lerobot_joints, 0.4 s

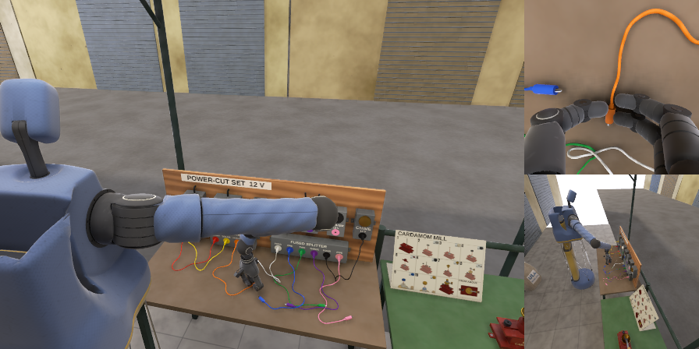R joints 71 66 -113 113 -54 -31 85, 537 -462 5, 10 -10 -99, 68 73 0, 8, tips 0 -17 159, 15 14 160, -15 14 160. Torso joints 916. Base. Camera -585 -667 1197, 88 12 -46, 13 -99 -1
{"j1.pos": 70.6, "j2.pos": 65.8, "j3.pos": -112.8, "j4.pos": 113.1, "j5.pos": -54.0, "j6.pos": -30.7, "j7.pos": 84.8, "grip.pos": 5, "thumb_x.pos": 0.0, "thumb_y.pos": -16.7, "thumb_z.pos": 159.1, "index_x.pos": 15.2, "index_y.pos": 13.9, "index_z.pos": 159.8, "middle_x.pos": -15.2, "middle_y.pos": 13.5, "middle_z.pos": 160.5, "t1.pos": 915.6, "forward.pos": 0.0, "left.pos": 0.0, "turn_left.pos": 0.0}

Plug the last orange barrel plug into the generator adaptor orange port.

{"j1.pos": 70.6, "j2.pos": 65.7, "j3.pos": -112.8, "j4.pos": 113.1, "j5.pos": -54.0, "j6.pos": -30.7, "j7.pos": 84.8, "grip.pos": 4, "thumb_x.pos": 0.0, "thumb_y.pos": -18.7, "thumb_z.pos": 158.1, "index_x.pos": 15.2, "index_y.pos": 6.0, "index_z.pos": 159.9, "middle_x.pos": -15.2, "middle_y.pos": 13.6, "middle_z.pos": 159.5, "t1.pos": 915.5, "forward.pos": 0.0, "left.pos": 0.0, "turn_left.pos": 0.0}
